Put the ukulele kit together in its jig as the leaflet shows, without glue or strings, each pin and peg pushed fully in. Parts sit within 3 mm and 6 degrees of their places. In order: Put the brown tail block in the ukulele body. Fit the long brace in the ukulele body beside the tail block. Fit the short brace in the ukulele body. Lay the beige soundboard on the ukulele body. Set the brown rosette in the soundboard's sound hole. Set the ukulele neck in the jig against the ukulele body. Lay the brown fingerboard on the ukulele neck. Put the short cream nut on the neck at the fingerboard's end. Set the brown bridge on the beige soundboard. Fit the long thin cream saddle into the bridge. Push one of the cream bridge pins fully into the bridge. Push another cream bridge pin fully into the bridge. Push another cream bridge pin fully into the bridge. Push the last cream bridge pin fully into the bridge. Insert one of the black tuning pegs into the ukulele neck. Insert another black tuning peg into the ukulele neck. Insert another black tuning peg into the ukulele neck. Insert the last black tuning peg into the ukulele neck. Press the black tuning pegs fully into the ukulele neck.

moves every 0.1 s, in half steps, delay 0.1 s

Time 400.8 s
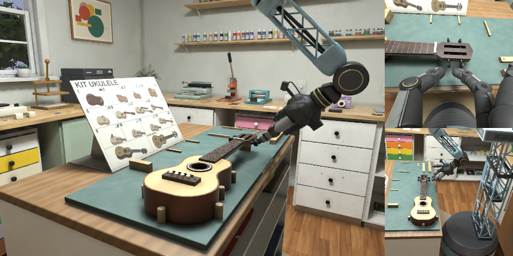C513 R562553459437565541552497585014t500480676i530624657m500517678r470625657e530420462

R500538522510504512500e501574445
R493524514
hold
hold
hold
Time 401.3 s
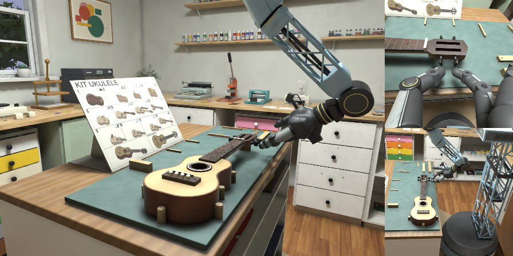C513 R562558463433558546554497584014t500480676i530624657m500517678r470625657e530435451

hold
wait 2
R499502502
hold
R499504502
hold
